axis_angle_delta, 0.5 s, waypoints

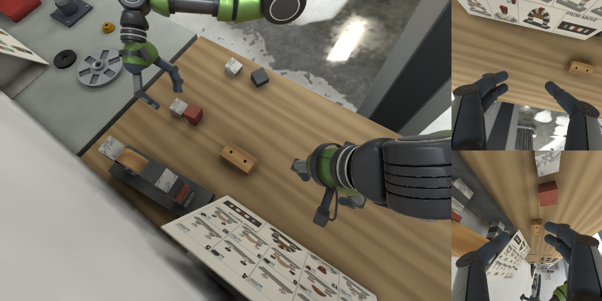R 556 -487 169, 11 56 -82, -99 1 -12, 58, tips 0 -38 146, 12 37 147, -12 37 147. L 530 -32 231, -12 -1 -99, 20 -98 -1, 60, tips 0 39 145, 12 -38 146, -12 -38 147. Base. Camera 722 -28 739, -23 -36 -91, -66 74 -13

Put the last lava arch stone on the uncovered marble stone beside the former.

right position: -19.2 1.8 -6.3; rotation: 0.14 0.19 -0.97 12.2; gripper: 5.7; thumb: 0.0 0.0 0.0; index: 0.0 0.0 0.0; middle: 0.0 0.0 0.0
left position: 0.0 0.0 0.0; gripper: 6.0; thumb: 0.0 0.0 0.0; index: 0.0 0.0 0.0; middle: 0.0 0.0 0.0
base: 0.0 0.0 0.0
